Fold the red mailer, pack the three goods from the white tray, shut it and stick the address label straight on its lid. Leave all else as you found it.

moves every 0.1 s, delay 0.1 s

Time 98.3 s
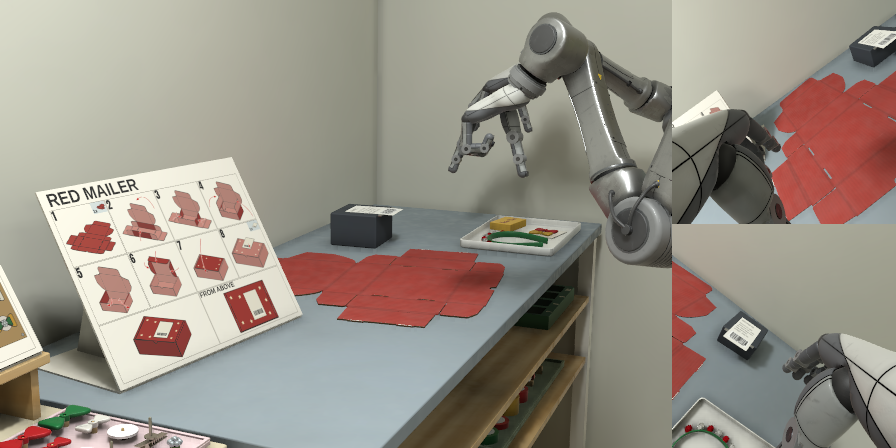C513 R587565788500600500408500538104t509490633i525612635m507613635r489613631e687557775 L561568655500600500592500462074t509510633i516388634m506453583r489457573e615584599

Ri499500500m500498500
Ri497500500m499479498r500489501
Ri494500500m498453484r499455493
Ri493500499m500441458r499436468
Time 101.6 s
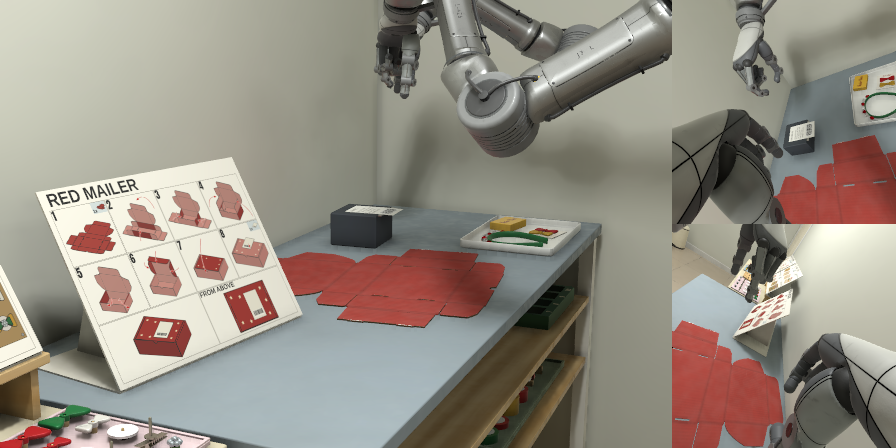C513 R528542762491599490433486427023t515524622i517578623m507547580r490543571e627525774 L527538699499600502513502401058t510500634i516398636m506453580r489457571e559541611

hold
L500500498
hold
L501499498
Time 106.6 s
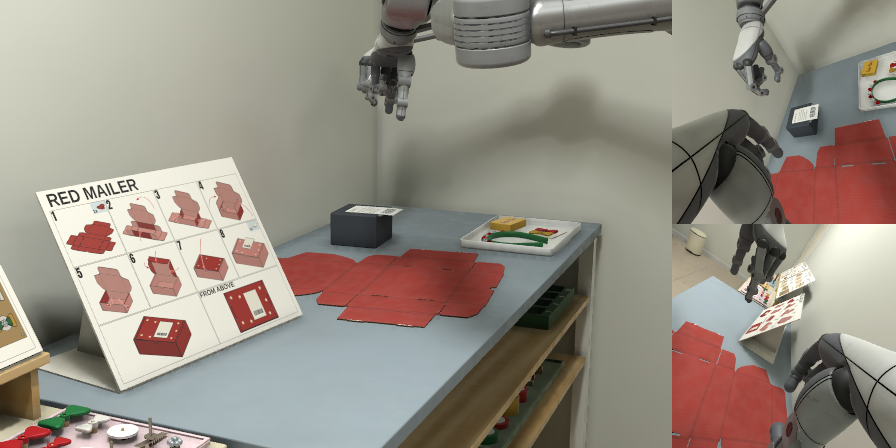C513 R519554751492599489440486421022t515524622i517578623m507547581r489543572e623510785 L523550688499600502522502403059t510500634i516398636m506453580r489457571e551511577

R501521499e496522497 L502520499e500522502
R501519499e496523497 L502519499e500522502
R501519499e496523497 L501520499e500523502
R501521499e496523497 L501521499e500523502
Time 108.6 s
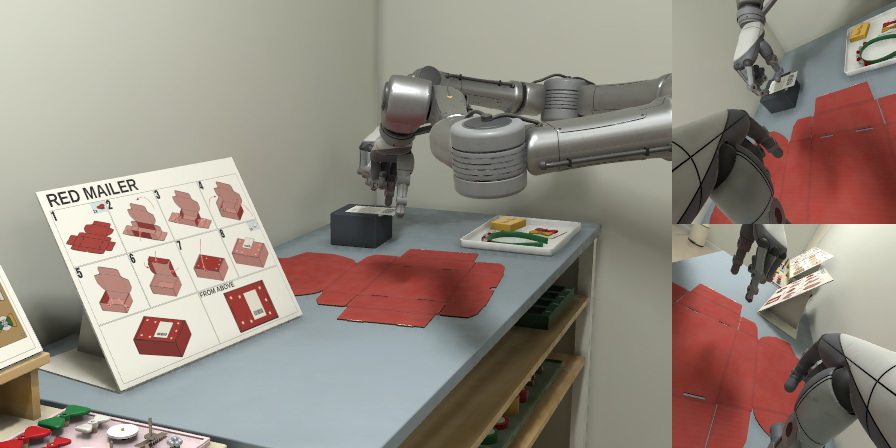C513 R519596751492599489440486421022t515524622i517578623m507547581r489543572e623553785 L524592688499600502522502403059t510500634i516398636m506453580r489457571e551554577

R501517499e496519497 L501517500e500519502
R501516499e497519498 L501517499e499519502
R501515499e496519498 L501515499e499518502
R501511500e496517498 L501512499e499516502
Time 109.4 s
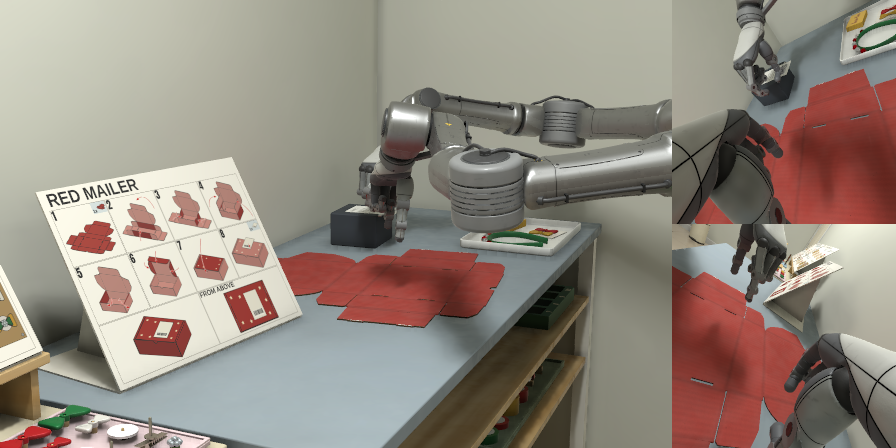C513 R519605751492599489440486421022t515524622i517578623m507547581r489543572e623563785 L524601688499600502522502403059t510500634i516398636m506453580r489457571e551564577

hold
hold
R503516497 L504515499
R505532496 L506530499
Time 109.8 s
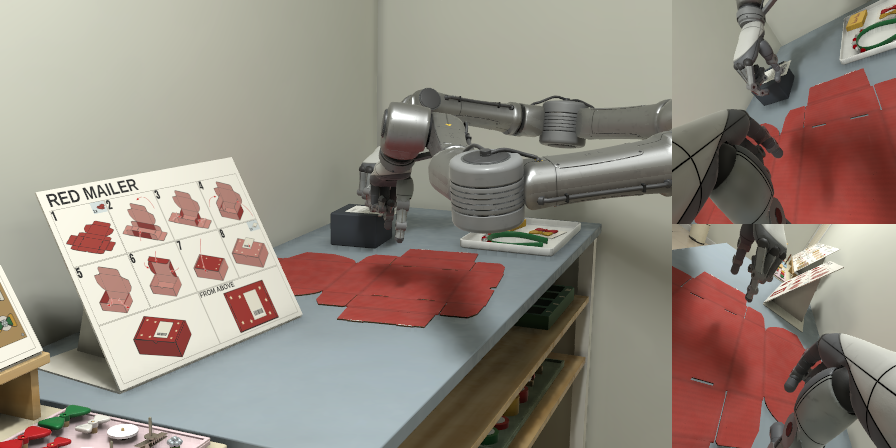C513 R519607751492599489440486421022t515524622i517578623m507547581r489543572e623564785 L524603688499600502522502403059t510500634i516398636m506453580r489457571e551565577

R504544496 L505541499
R501541497 L502541500
R501528498 L501542499
L501538499
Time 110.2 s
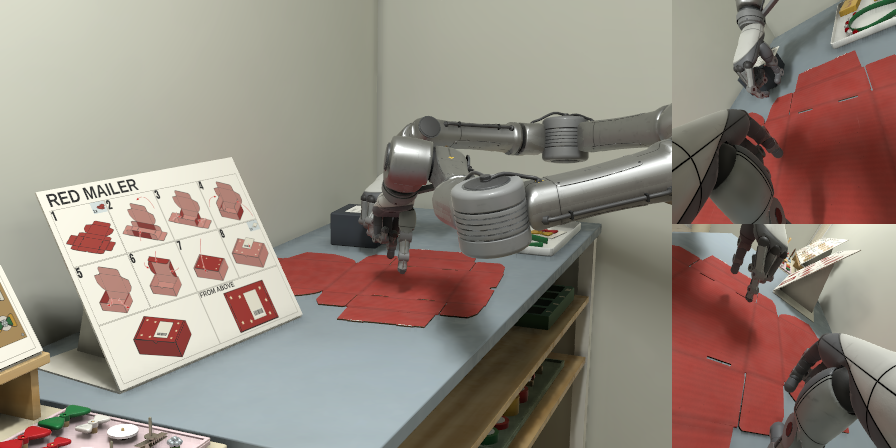C513 R520624750492599489440486421022t515524622i517578623m507547581r489543572e624573783 L525623688500600502522502403059t510500634i516398636m506453580r489457571e553575577

L501524499
hold
hold
hold
Lt500499500
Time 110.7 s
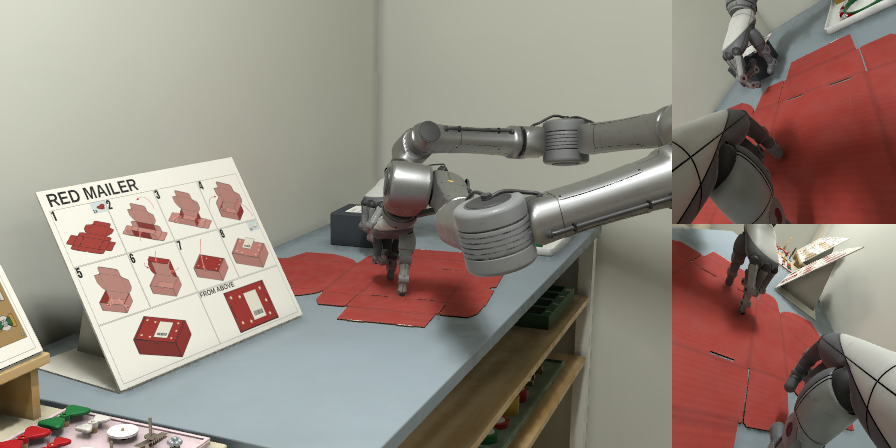C513 R520624750492599489440486421022t515524622i517578623m507547581r489543572e624573783 L525627688500600502522502403059t510500634i516398636m506453580r489457571e554579577

R501499499
L502499499
R502498499 L502498500
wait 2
R501499499
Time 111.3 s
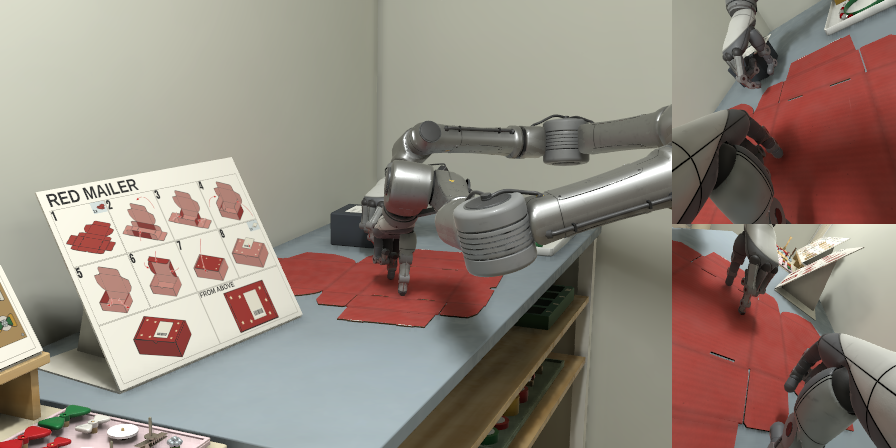C513 R520623750492599489440486421022t515524622i517578623m507547581r489543572e624573784 L525626688499600502522502403058t510500634i516398636m506453580r489457571e554579577

hold
L501501499
L501504499
L501506499
L501508499
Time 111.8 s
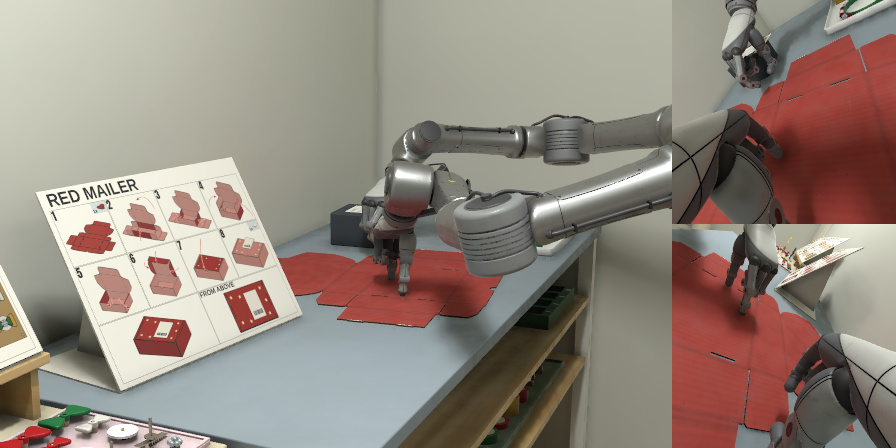C513 R520623750492599489440486421022t515524622i517578623m507547581r489543572e624573784 L525627688499600501522502403059t510500634i516398636m506453580r489457571e554579577

L501510499
L501512498t500499500
hold
hold
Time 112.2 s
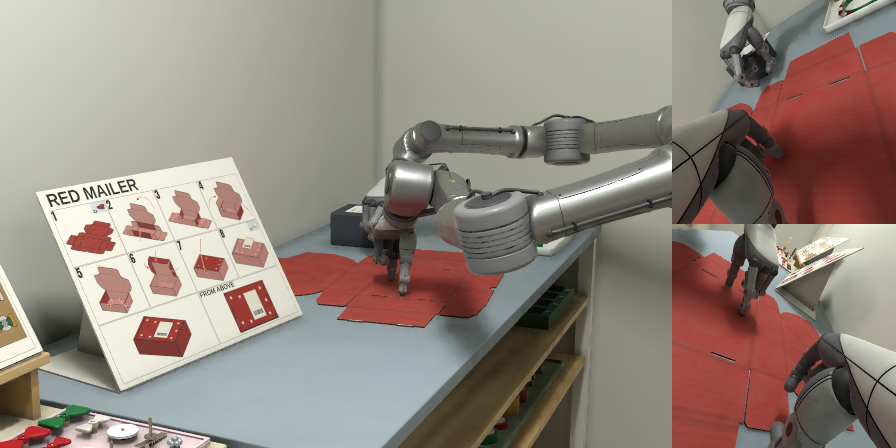C513 R520623750492599489440486421022t515524622i517578623m507547581r489543572e624573784 L525627688499600501522501402060t510501633i516398635m506453580r489457571e554579578

R500506499 L501513498t501497500
R500513499
R501517499
R501515500
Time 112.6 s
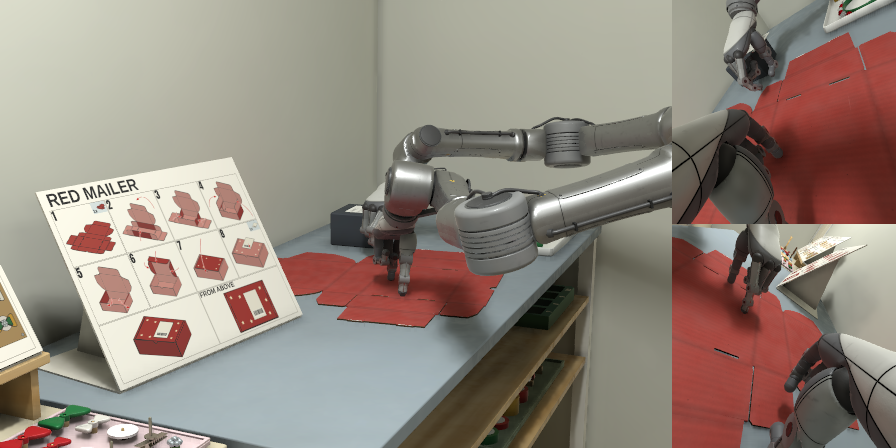C513 R521628749492599489440486421022t515524622i517578623m507547581r489543572e624576783 L525627688499600501522501402060t510501633i516398635m506453580r489457571e554579578

R500509500 Lt501496501
R499503499
R499501496e496498498
R498501493 Lt501495501
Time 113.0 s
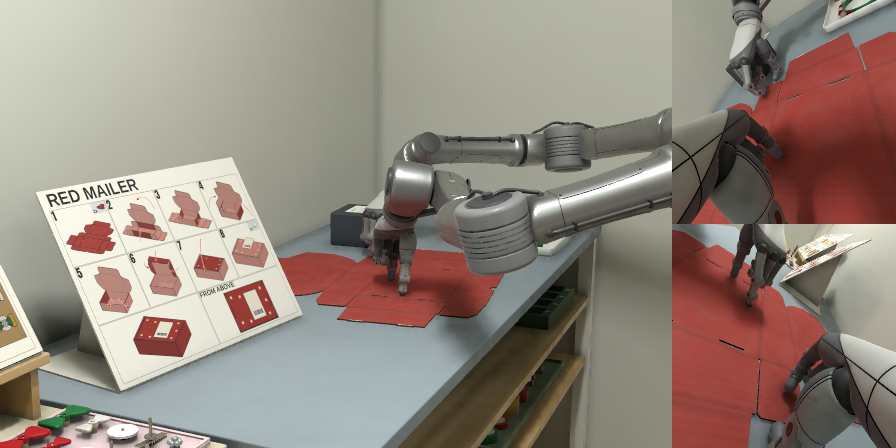C513 R520630749492599489440486421022t515524622i517578623m507547581r489543572e624576782 L525627688499600501522501402060t510502633i516399635m506453580r489457571e554579578

R498501491 Li500499500
R498500491t500500501 Lt501494501
R498501494
R499501495
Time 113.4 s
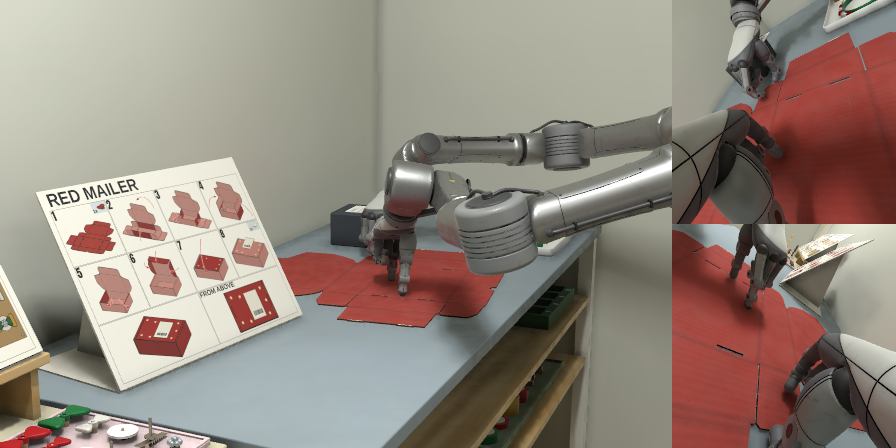C513 R520629747492599489440486421026t515520622i517578623m507547581r489543572e623576782 L525627688499600501522501402060t510502633i516399636m506453580r489457571e554579578

R500498497 Lt501493502
R500495497t501505500
R499490496t501506500 L501514497t501492502
R499486495t501507499 Lt501495501i499500500
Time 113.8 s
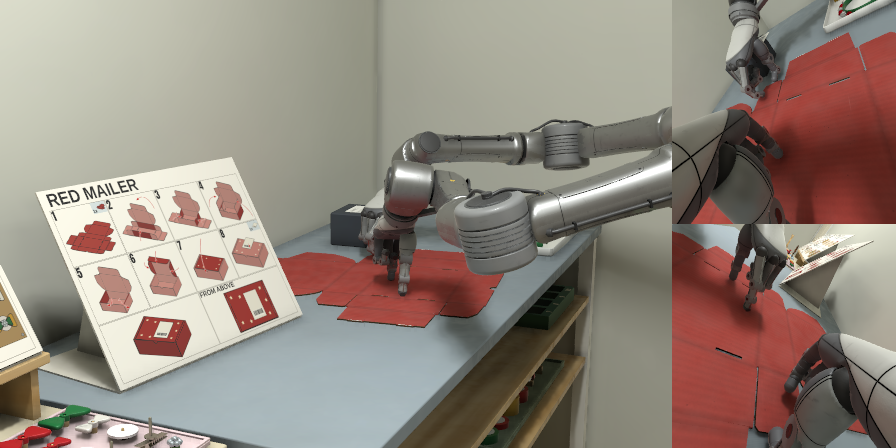C513 R520627747492599489440486421027t514519623i517578623m507547581r489543572e623575782 L525627688499600500522501402059t510501634i516399636m506453580r489457571e554579578

R498483493t502508499 L501513497t500493501i500505501m500500499r500500499
R498482491t502509498 Lt500489501i500510501m500500496r500500497
R497482488t502510498 Lt500485501i501515501
R496483485t502511498 Lt500482501i501516501m500500497r500500497
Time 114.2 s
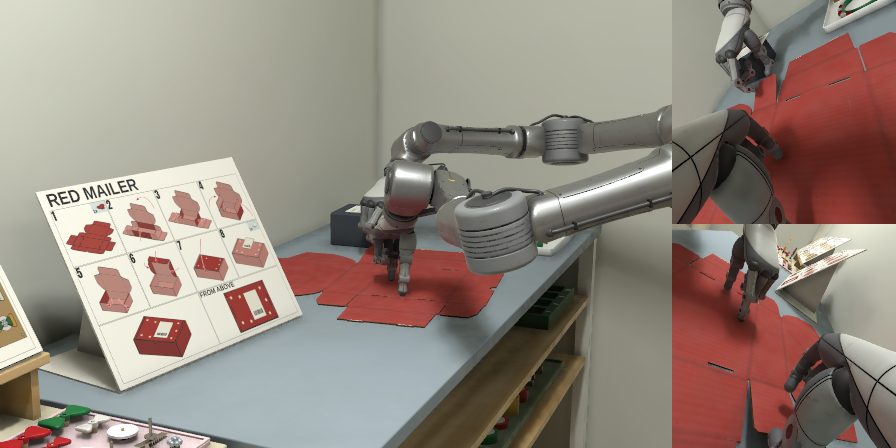C513 R519620744492599489440486421027t514519623i517578623m507547581r489543572e622572783 L525627689499600501522501402060t510502634i516400636m507453577r489457569e554579578

R495484482t502512498 Lt500482501m500500497r500500497
R494486480t502513498 Lt500483501i501514501m500500497r500500497
R494490478t503514498e491495494 Lt500484501i501512501m500500497r500500497
R493495477t503514498e491497493 Lt500486501i501510501m500500497r500499497
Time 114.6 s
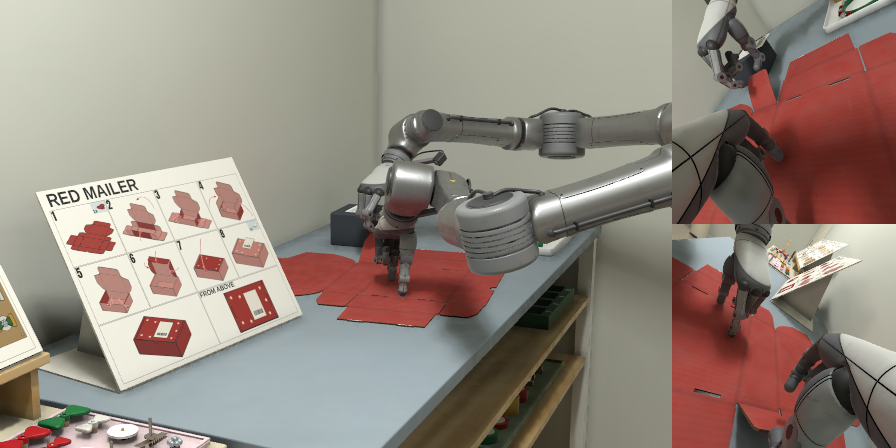C513 R517613739492599490440487421025t515521621i517578623m507547581r489543572e620568781 L525627688499600501522502402057t510501634i516403636m507453574r489456565e554579578

R493499475t502513499e490499492 Lt500487501i501509500m500500497r500499497
R492503476 L500514498t500487501i501508500m500500497r500499497
R492505478t500502502 Lt500488501m500500497
R493506480t499496503 Lt500488501i501506501m500499497r500499498
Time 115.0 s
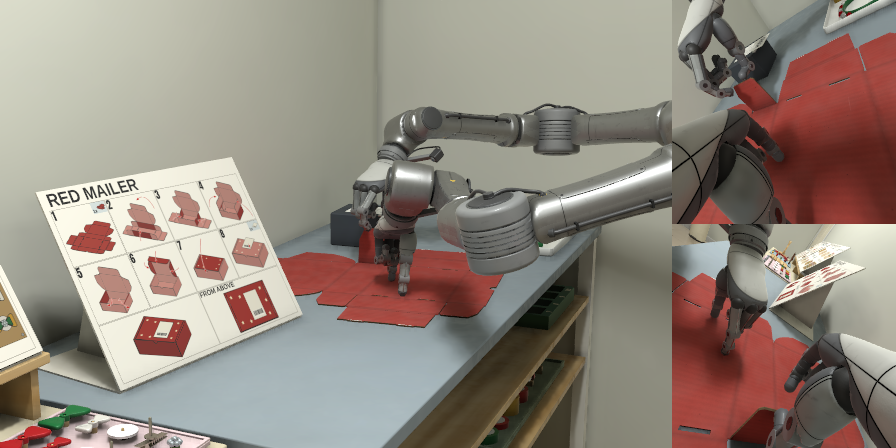C513 R514613729492599489440487421012t517534620i517578623m507547581r489543572e616568778 L525627688499600501522502402057t510501634i516404636m507452569r489455562e554579578

R493506479t499494503 Lt500491500i500503500
R494508480t499493503 Lt500493500i500501500m500499500r500499500
R494512481t499493502 Lt500494500i500499500m500500502r500500501
R495514483t499494501 Lt500494501i500499500m500501503r500500503
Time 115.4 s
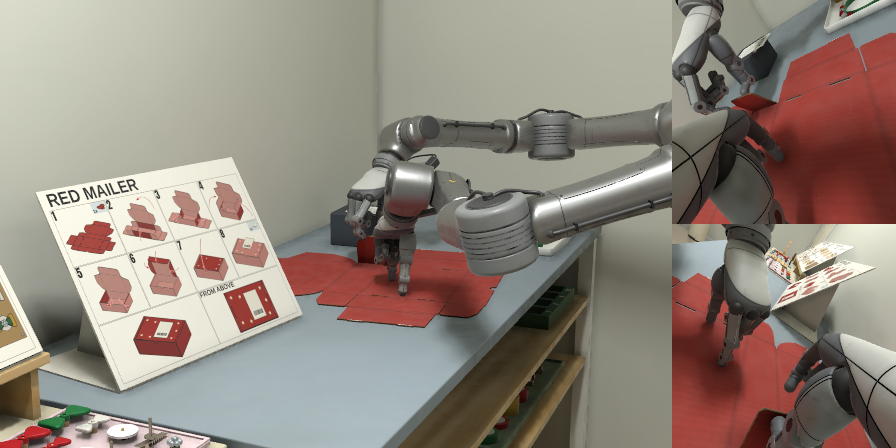C513 R512617721492599489440486421020t516526623i517578623m507547581r489543572e612570774 L525627688499600502522502403058t510501633i516404636m507452569r489454561e554579578

R495516482 Lt500495501i500498500m500501504r500501504
R495518483t500497500 Lt500496501i500497500m500501504r500501504
R496518486 Li500496500m500500504r500501504
R496517490 Lm500500504
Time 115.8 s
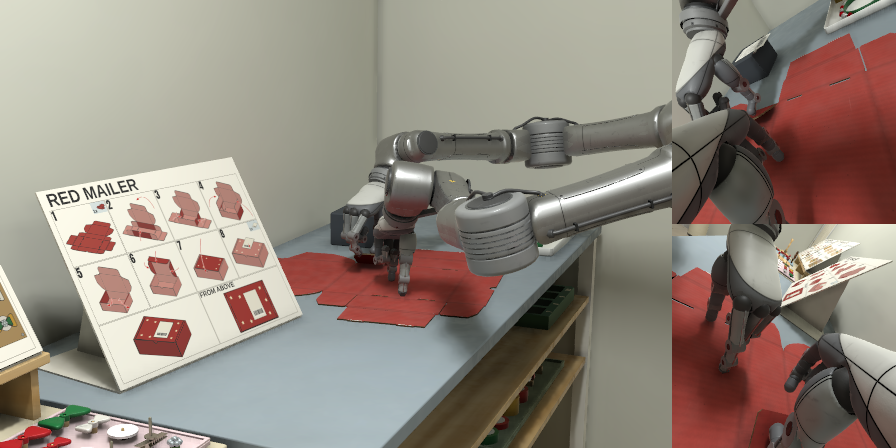C513 R510623715492599489440486421024t515522623i517578623m507547581r489543572e610574770 L525627688499600502522502403057t510501634i516404636m507453574r489456566e554579578

R498515494 Lt500497501m500500503r500501503
R499512496 L501514498t500497500m500500503
Rt500501499
R500505499 Lr500500501
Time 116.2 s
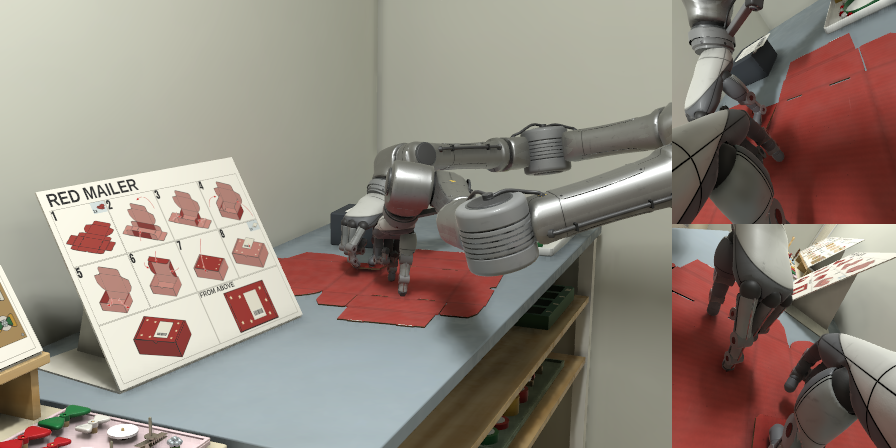C513 R509627714492599489440486421024t515522622i517578623m507547581r489543572e609576769 L525627688499600502522502402057t510501633i516404636m507453578r489457569e554579578

Li500495499m500500501
Rt500502501 Lt500498501r500500501
R500502499
R500492500t500503501e499493502
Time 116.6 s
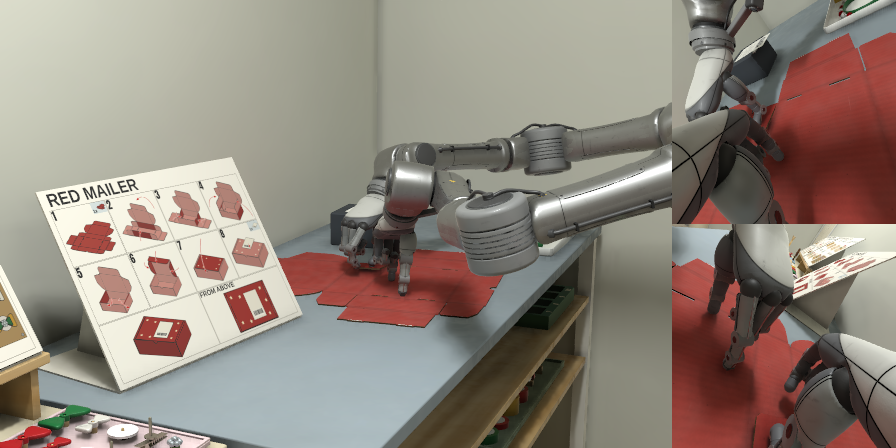C513 R509627714492599489440486421024t515522621i517578623m507547581r489543572e609576769 L525627688499600501522501402058t510501634i516402635m506453578r489457570e554579578

R501482503t500503501
R503474510t500502501
R506473517
R507477522t500499500
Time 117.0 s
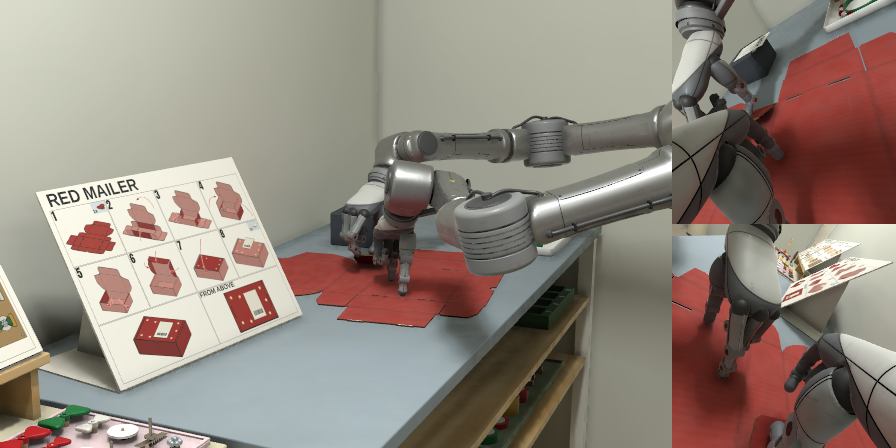C513 R511618718491599489440486421021t515525623i517578623m507547581r489543572e611571772 L525627688499600501522501402058t510501634i516401635m506453578r489457570e554579578

R507481523
R506486521
R507489518
R513485518
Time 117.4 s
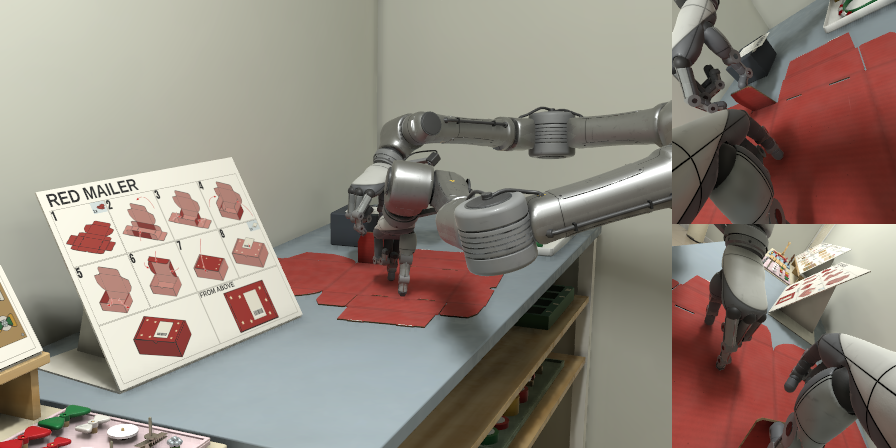C513 R513611726491599489440486421022t515524622i517578623m507547581r489543572e615568777 L525627688499600501522501402058t510501634i516401635m506453578r489457570e554579578

R521479519
R535483512e529488525
R547494503
R553500498
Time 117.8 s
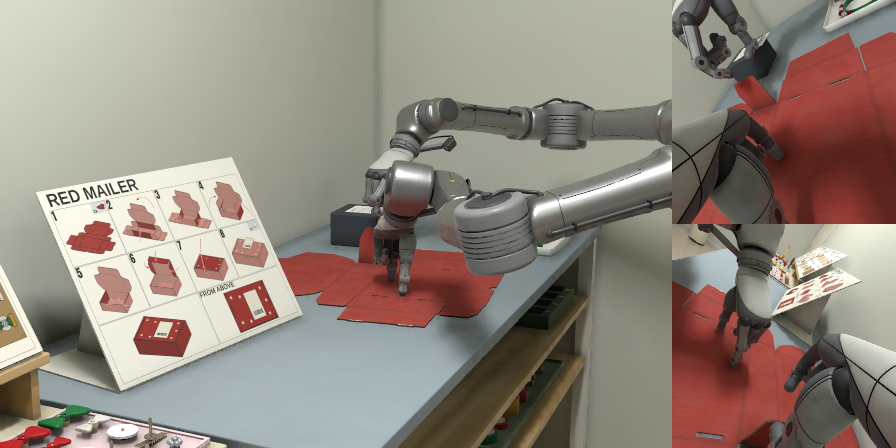C513 R527605731491599489440486421022t515524622i517578623m507547581r489543572e627564787 L525627688499600501522501402058t510501634i516401635m506453578r489457570e554579578

R554501496
R554500496
R554501496
R554501496e542489517
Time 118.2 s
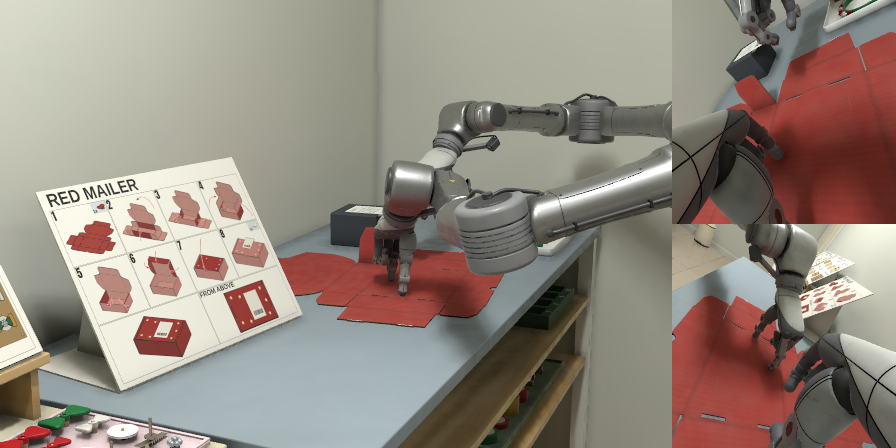C513 R552606730491599489440486421022t515524622i517578623m507547581r489543572e645562797 L525627688499600501522501402058t510501634i516401635m506453578r489457570e554579578

R553502496
R546508498
R538518501
R524532506
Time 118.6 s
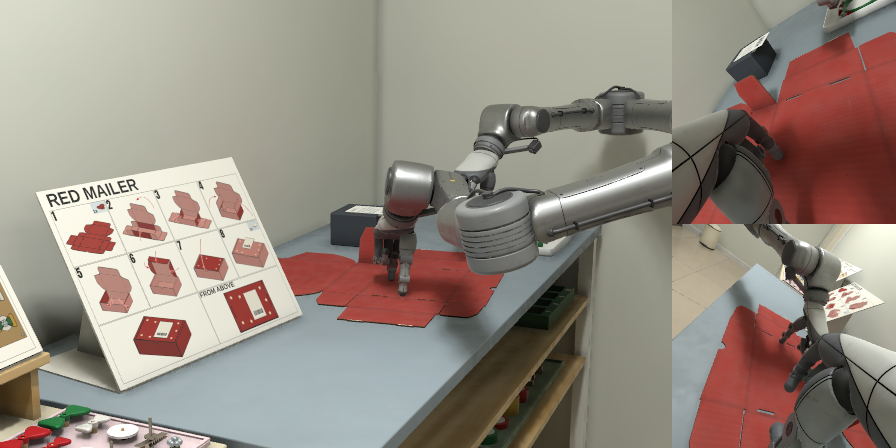C513 R570610730491599489440486421022t515524622i517578623m507547581r489543572e661559802 L525627688499600501522501402058t510501634i516401635m506453578r489457570e554579578

R512542509
R504542508
R502534505
R501526502
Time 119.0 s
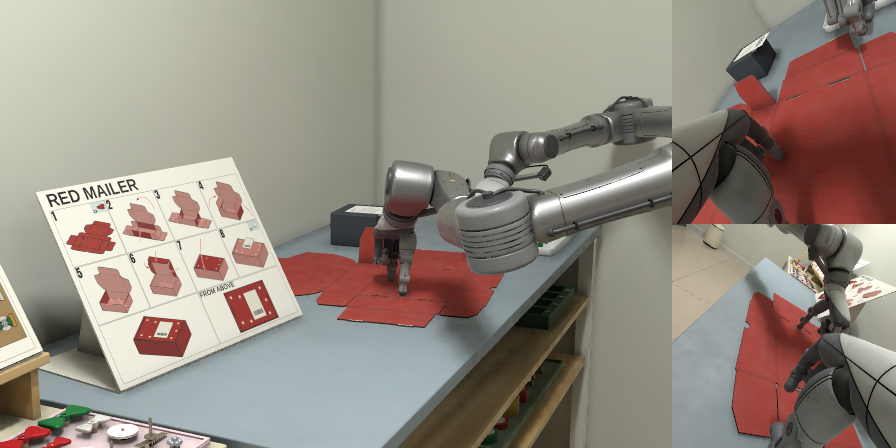C513 R572625734492599489440486421022t515524622i517578623m507547581r489543572e665565802 L525627688499600501522501402058t510502634i516401635m506453578r489457570e554579578

R500519499
R500511499
hold
hold
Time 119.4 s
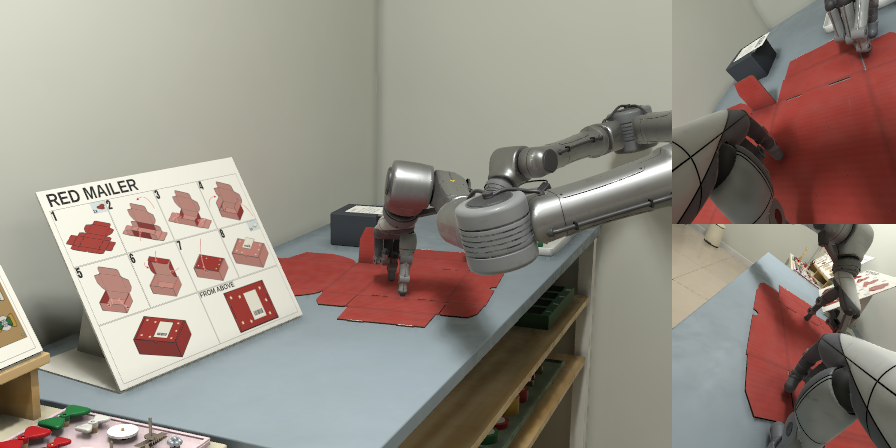C513 R572630734491599489440486421021t515525622i517578623m507547581r489543572e665568802 L525627688499600501522501402058t510502634i516401635m506453578r489457570e554579578

hold
R499501496
R498501493t500499501
R497501491t500499501
R497501491
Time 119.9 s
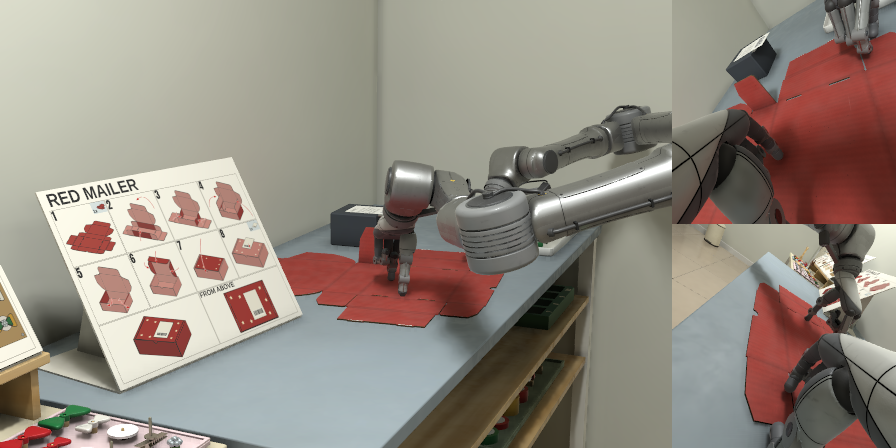C513 R571630732492599489440486421024t515522622i517578623m507547581r489543572e664569801 L525627688499600501522501402058t510502634i516401635m506453578r489457570e554579578

R498502493
R499502496
R500499497t501504501
R500495497t501505500
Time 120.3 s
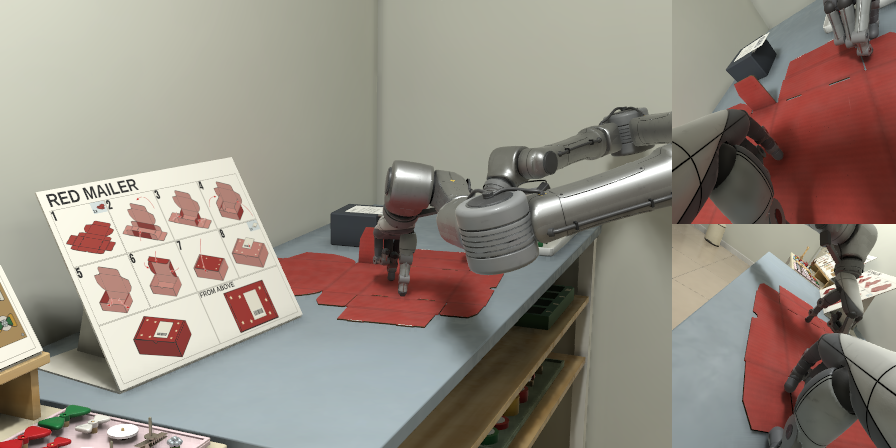C513 R571629731492599489440487421027t514519623i517578623m507547581r489543572e663569801 L525627688499600501522501402059t510502634i516402635m506453578r489457570e554579578

R499490496t501506500
R499486495t501507499
R498484494t502509499
R498482491
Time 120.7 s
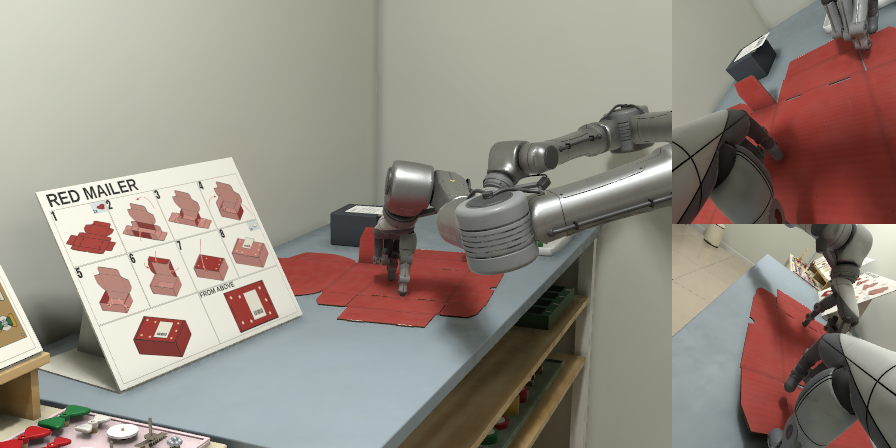C513 R571625730492599489440486421027t514519623i517578623m507547581r489543572e662567801 L525627688499600501522501402059t510502634i516402635m506453578r489457570e554579578

R497482488t502511498e493492500
R496482486t502512498
R494484483t503513497
R494486481t503515497
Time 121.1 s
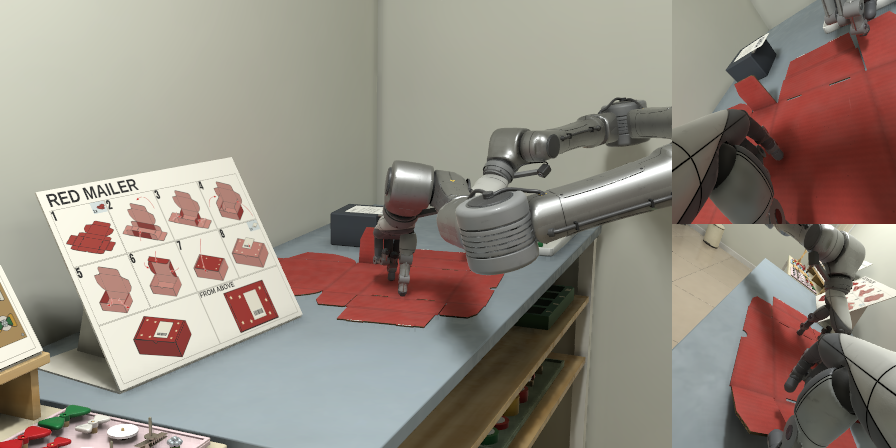C513 R570617726492599490440487421029t514517623i517578623m507547581r489543572e659564801 L525627688499600501522501402059t510502634i516402635m506453578r489457570e554579578

R493489479t503516497
R493493477t503517498
R492497476t503516499
R491501476t502513500
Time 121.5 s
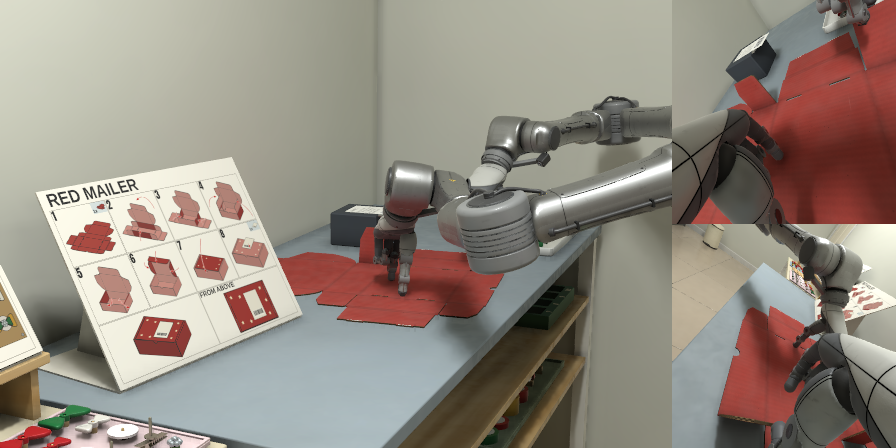C513 R567612717492599490440487421012t517534618i517578623m507547581r489543572e653565800 L525627688499600501522501402058t510501634i516401635m506453578r489457570e554579578

R491505478t501504502
R493506479t499497504
R494508479t499493504
R494508479t499493503
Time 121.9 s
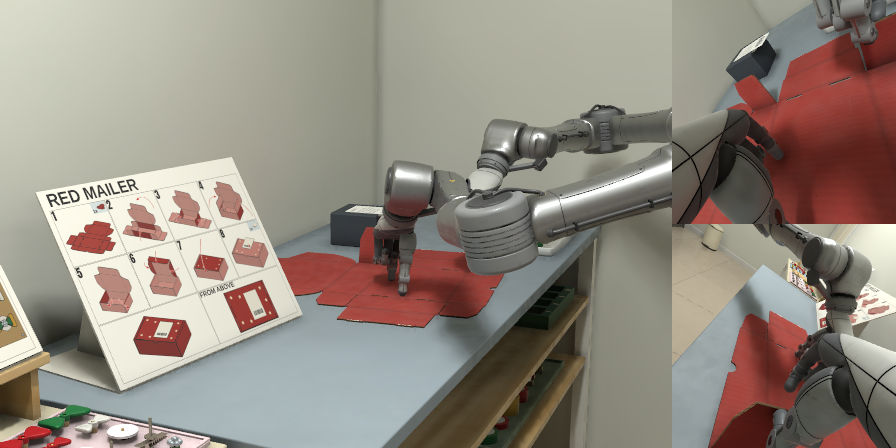C513 R564615709492599489440486421014t517532622i517578623m507547581r489543572e646570796 L525627688499600501522501402058t510502634i516401635m506453578r489457570e554579578

R494511481t499492502
R495513482t499493501
R495516483t499494501
R495518483t499496500
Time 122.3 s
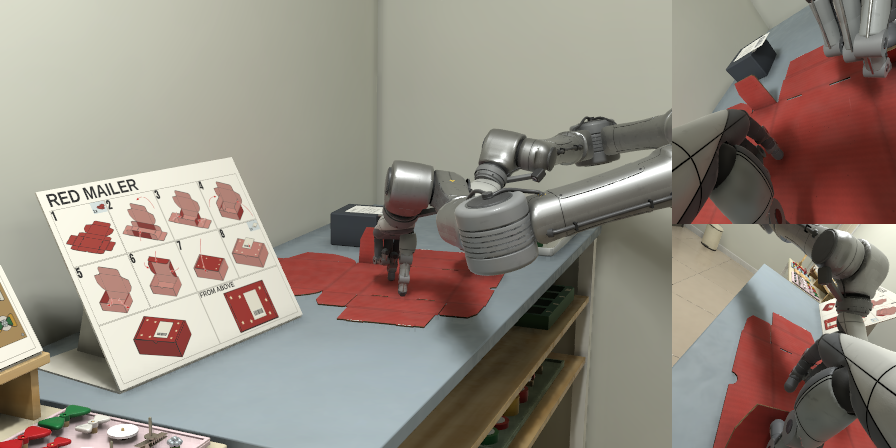C513 R563619703492599489440486421021t515525623i517578623m507547581r489543572e641577792 L525627688499600501522501402058t510502634i516401635m506453578r489457570e554579578

R495519486
R497517489t500498500
R498514493
R499511495
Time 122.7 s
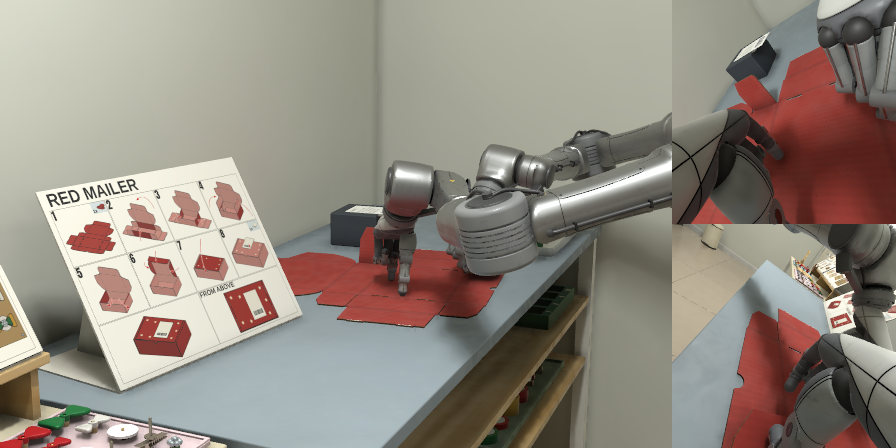C513 R561626698492599489440486421024t515522623i517578623m507547581r489543572e638583789 L525627688499600501522501402059t510502634i516401635m506453578r489457570e554579578

R499506498t500501499
hold
R500505499t501503500
Rt501503501
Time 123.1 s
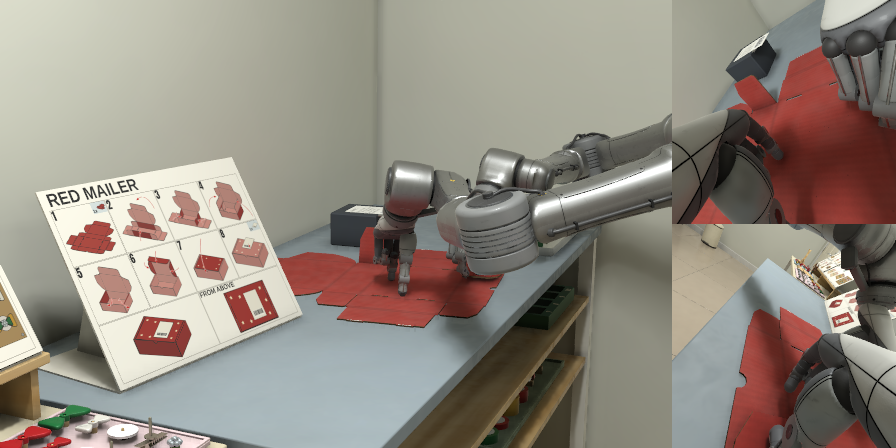C513 R561627698492599489440487421025t515521621i517578623m507547581r489543572e638584789 L525627688499600501522501402059t510502634i516401635m506453578r489457570e554579578

R500502499t501504502
R500493500
R501482502t501504502
R503474510 L501514497
R505474518
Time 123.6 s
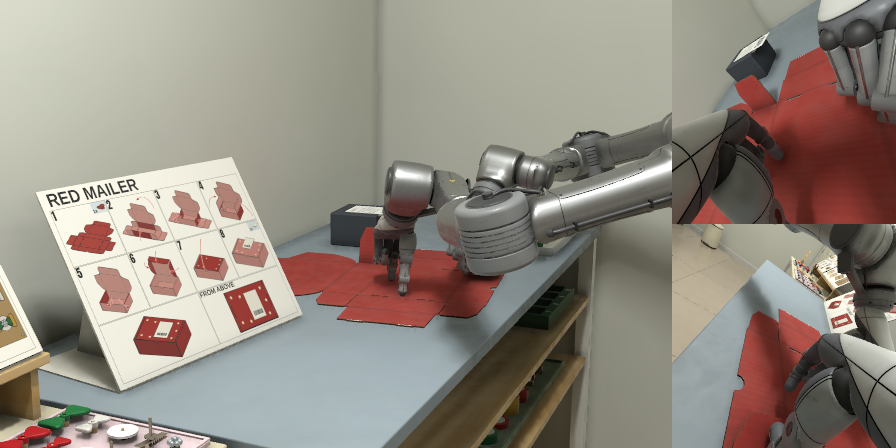C513 R562621699492599489440486421021t515525623i517578623m507547581r489543572e638579791 L525627688499600501522501402058t510502634i516401635m506453578r489457570e554579578

R507477522t500499499
R507481522
R506486520
R505489518t500499500
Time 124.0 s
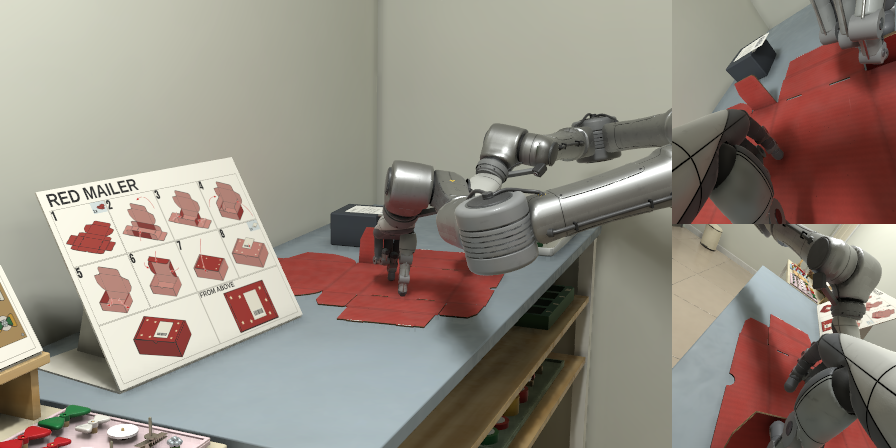C513 R564613708491599489440486421022t515524622i517578623m507547581r489543572e645570796 L525627688499600501522501402058t510502634i516401635m506453578r489457570e554579578

R504484520501501499500
R501479523501502499500
R492479526502505498500
R482483529503509497500
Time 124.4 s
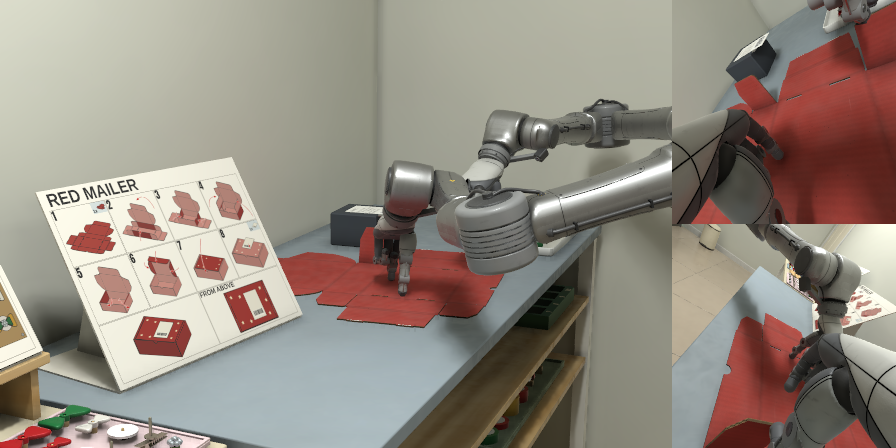C513 R565606717491599490439487422022t515524622i517578623m507547581r489543572e650562799 L525627688499600501522501402058t510501634i516401635m506453578r489457570e554579578

R475486529503511497500e495485500
R475488527503511497500
R484492517502507498500
hold
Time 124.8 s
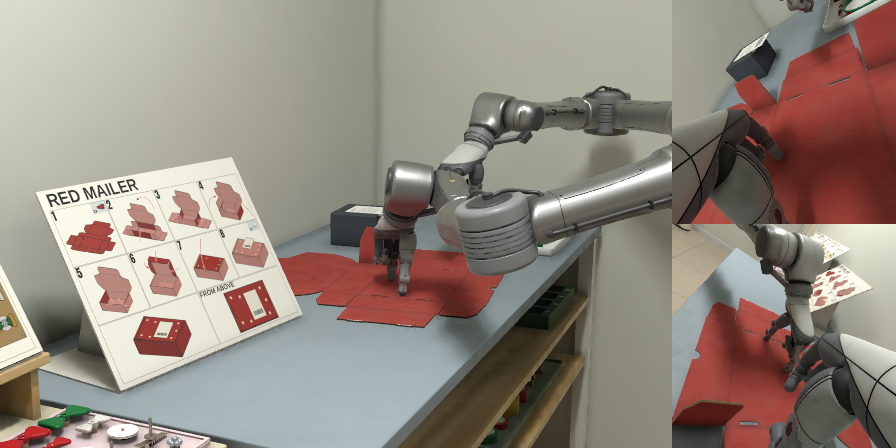C513 R556601729495600494427493432022t515524622i517578623m507547581r489543572e648557799 L525627688499600501522501402059t510502634i516401635m506453578r489457570e554579578

hold
hold
hold
hold
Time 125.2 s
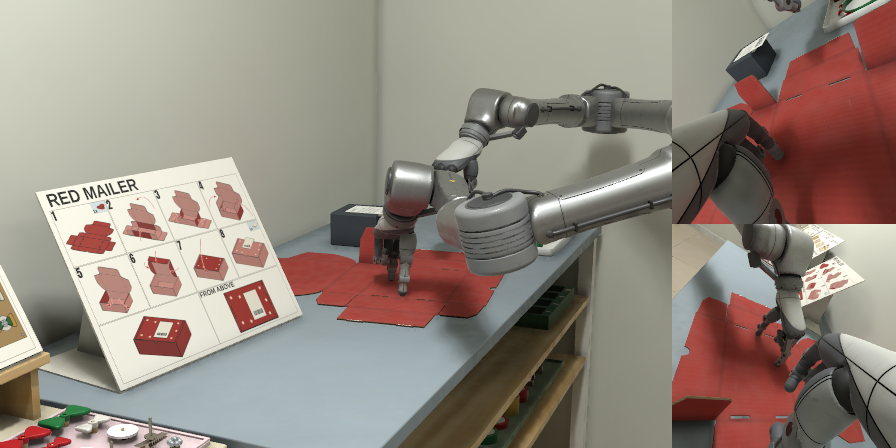C513 R556601729495600495427493432022t515524622i517578623m507547581r489543572e648557799 L525627688499600501522501402059t510502634i516401635m506453578r489457570e554579578

R499501499
R498502499
hold
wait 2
R495500495501502500500t499496500i499504500 L500493497t501488501i501509501
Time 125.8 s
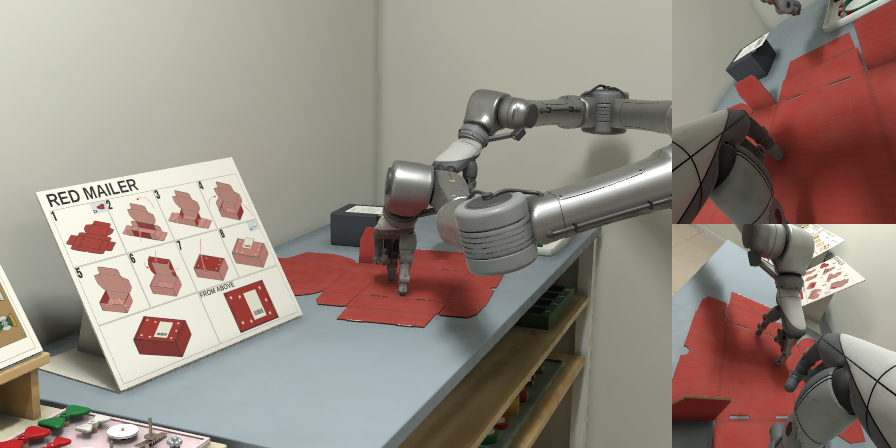C513 R555601729495600495427493432022t515524622i517578623m507547581r489543572e648558798 L525627688499600501522501402059t510502634i516401635m506453578r489457570e554579578

R491500490501503499500t499493502i499507502 L501473496t501475500i501522500m500500498r500499498
R489499487501504499500t498490505i499510506 L503457493502500500500t502464497i502535497m500500497r500500497
R491497486501504499500t497487508i500511509 L508457486502502500500t502465494i503533493m500500497r500500497
R491498487501504500500t497489509i500510510 L514471475503503500500t498512498i499485498m500500503r500501503
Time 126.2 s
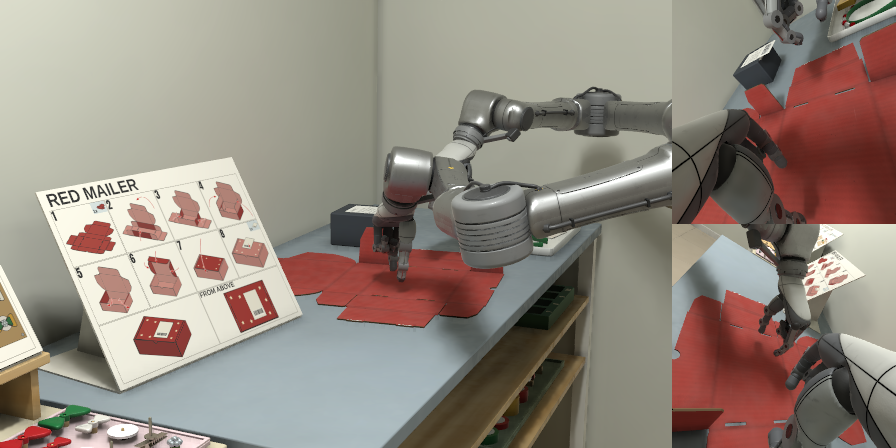C513 R551601725496600496423495436038t513514627i516588629m507547581r489543572e642559796 L526614685499600502521502402008t516468632i518433633m507453576r489456567e553572574

R494500491501502500500t497488507i500506506 L512488479502503500500t497520497i498477498
R498500496501501500500t498491503i500509503 Lt497519494i497480495m500500504r500500504
Rt499493501 L501500499t501501490i499501490
Rt500498500i500506500 Lt502493492i501508492
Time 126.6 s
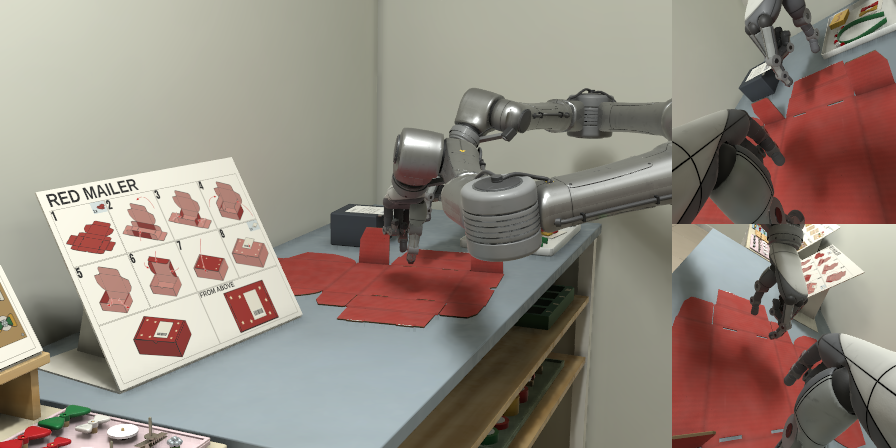C513 R549601723497600497422496438056t510501634i516600636m507547581r489543572e639560795 L529611680499600504519504402034t514484626i516415627m507453580r489457571e554571568

Rt500499500 Lt501492498i501502500
L501499499t501488500i502511499m500500498r500500498
Lt499504501i500502499m500500501r500501500
Lt499504499i499500498m500500501r500500501
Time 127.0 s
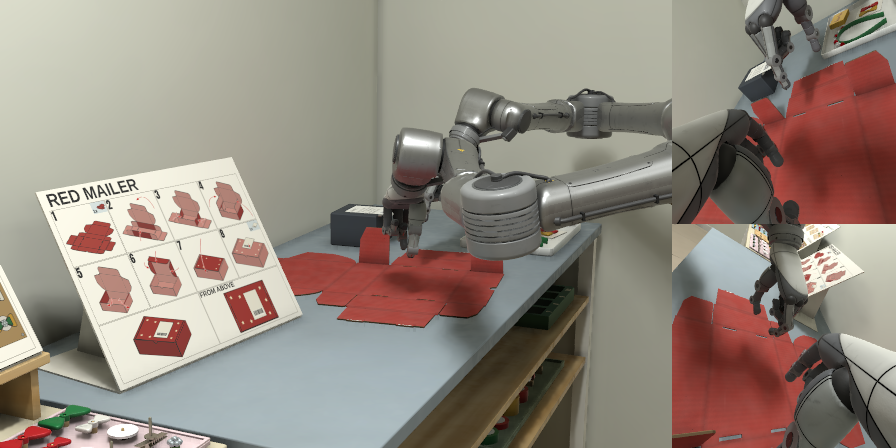C513 R549601723497600497422496438058t510500634i516602635m507547581r489543572e639560795 L529611680499600504519504402019t515474624i518425624m507453579r489457570e554571568

Lt499505498i499498499m500500501r500500501
R499498498 L504499494500501501500t500499498
R498497496500501500500 L509497487501502501500t500497499i500501500
R494497492501503499500 L515497474503504501500t501494499i501506499m500500499r500500499
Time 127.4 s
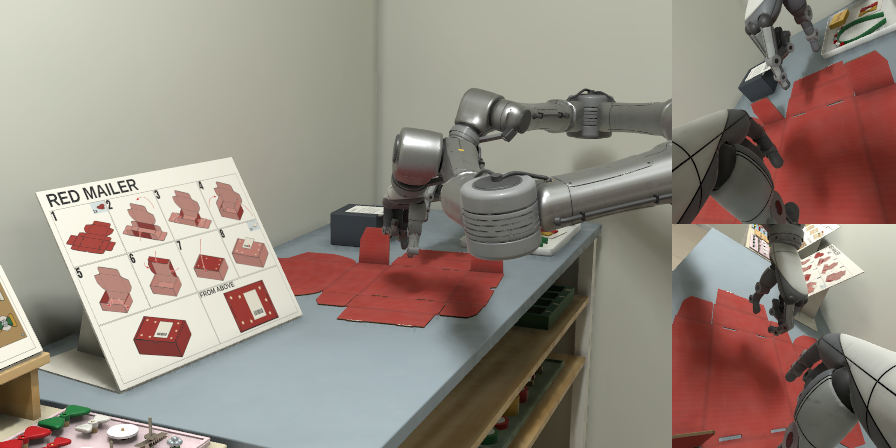C513 R549601723497600497422496438058t510500634i516602635m507547581r489543572e638560794 L530611679499600504518504402025t515479622i517422623m507453580r489457571e555571565

R490498488501504499500 L521497461504505500500t500500501i500500501m500501500r500500499
R487499484501503499500 L524498452504506500500t500499500i500499500m500500501r500500501
R486501481501502499500 L525498451504506500500m500500501r500500501
R484503477501499500500 L523504455504506499500
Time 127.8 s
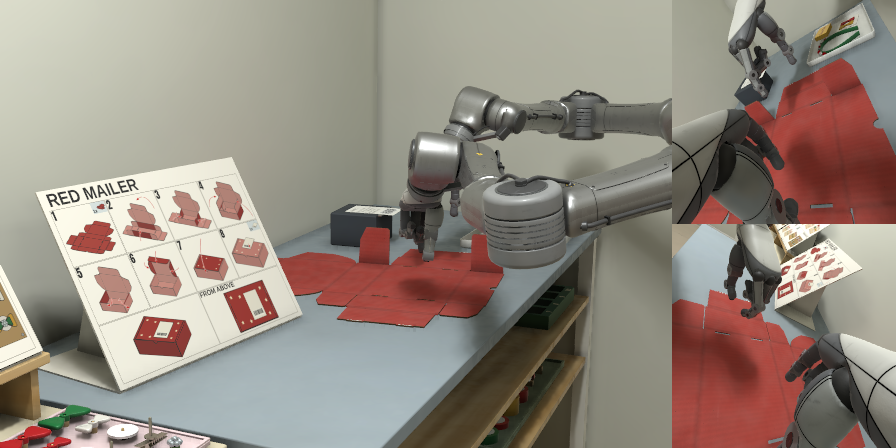C513 R544600717498600498419498441058t510500634i516602635m507547581r489543572e631561790 L538610663498600510511510401023t515477622i517423624m507453580r489457571e564569546

R483506474501496500500 L520511461503505499500
R483512474500494500500 L513525472502504499500
R486522478500495500500 L507538484
R492532486500497501500 L502534494
